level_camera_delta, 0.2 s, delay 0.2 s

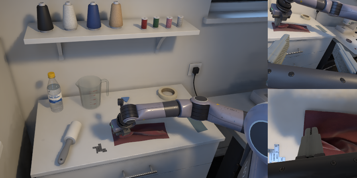R -32 742 745, -21 88 42, 89 -1 46, 2. L 52 614 365, 31 7 95, 94 -13 -30, 94. Camera 772, 3 56 83, 100 -5 0

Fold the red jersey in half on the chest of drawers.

R499506496500500500499 L500500500
